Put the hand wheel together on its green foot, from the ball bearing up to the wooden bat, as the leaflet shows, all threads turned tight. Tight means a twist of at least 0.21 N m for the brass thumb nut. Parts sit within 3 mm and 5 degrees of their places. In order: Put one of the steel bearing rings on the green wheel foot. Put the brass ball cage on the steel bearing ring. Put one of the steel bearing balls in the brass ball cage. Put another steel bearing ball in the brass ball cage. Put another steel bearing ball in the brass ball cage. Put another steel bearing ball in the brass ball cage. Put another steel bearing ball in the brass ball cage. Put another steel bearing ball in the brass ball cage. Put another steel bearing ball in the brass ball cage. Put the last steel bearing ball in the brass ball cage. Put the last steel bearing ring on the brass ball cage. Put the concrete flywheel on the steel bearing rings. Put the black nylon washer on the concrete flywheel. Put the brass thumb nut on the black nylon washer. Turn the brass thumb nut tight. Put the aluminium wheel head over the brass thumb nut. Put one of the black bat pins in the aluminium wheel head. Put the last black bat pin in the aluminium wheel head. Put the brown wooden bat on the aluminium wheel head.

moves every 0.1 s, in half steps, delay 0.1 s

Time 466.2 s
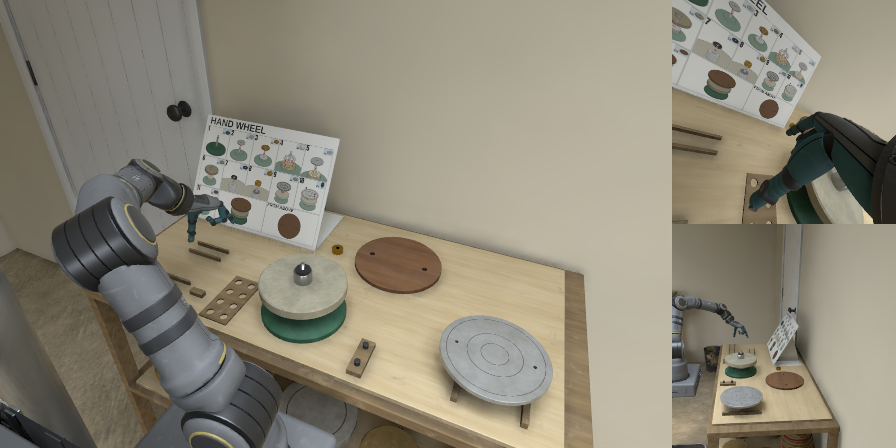C533 R430636443502599516580489559061t513489603i513589604m505536562e433575345

B500561500
B500555500
B500547500
B500538500
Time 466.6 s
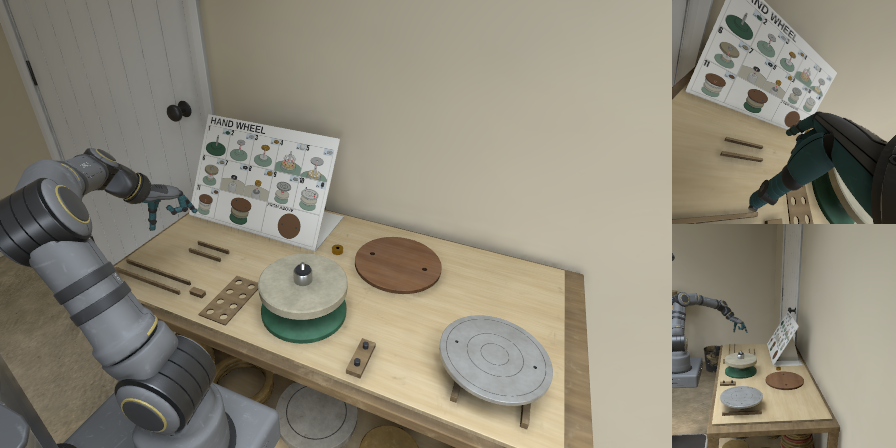C533 R406636454502599516580489559061t513489603i513589604m505536562e410575355

B500529500
B500519499
B500509499
hold
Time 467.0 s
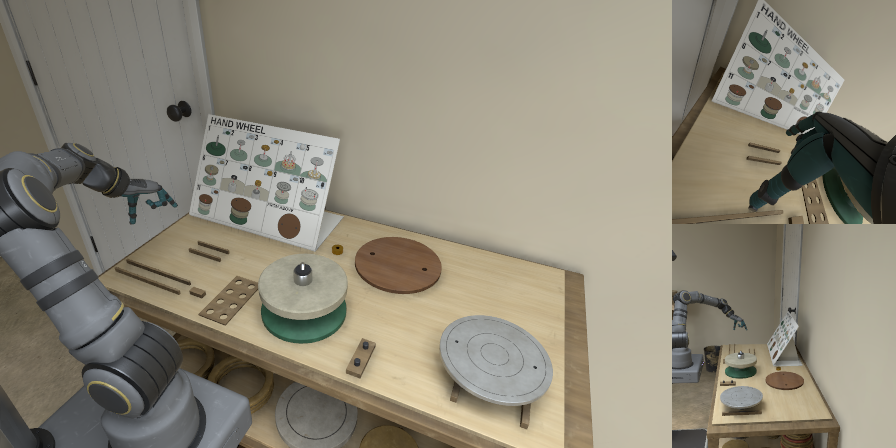C533 R395636459502599516580489559061t513489603i513589604m505536562e398575360

hold
hold
hold
R524502503498502501500t500505501i500491501
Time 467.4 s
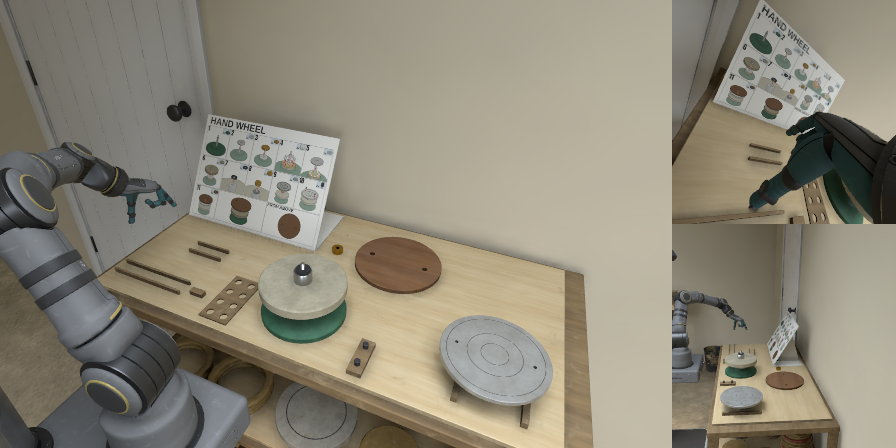C533 R394636459502599516580489559061t513489603i513589604m505536562e397575361

R548506507t500510501i500485501
R582512509496506501500t500515501i500485501
R603518511496508501500t500513500i500494500
R621520514496508501500t500511500i500494500
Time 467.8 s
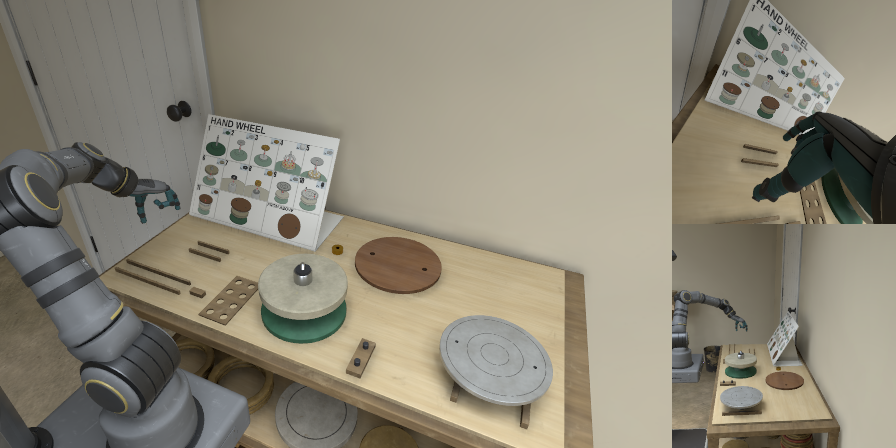C533 R401637460502599515581490558044t513499604i513575605m505536562e399574361

R630520515494508502500t500503500i500494500
R632520517494508502500t500502500i500498500
R634522516494510502500t500503500i500498500
R632522517496510501500t500508500i500494500m500500499
